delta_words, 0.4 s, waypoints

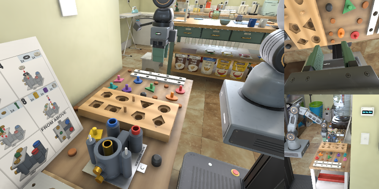R 70 181 545, 1 100 0, 36 0 93, 45. Base. Camera 380, 1 54 84, 100 -2 0

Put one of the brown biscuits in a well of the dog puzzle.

R left 4 down 157 away 10 tipaway 0 close 17 B500500500
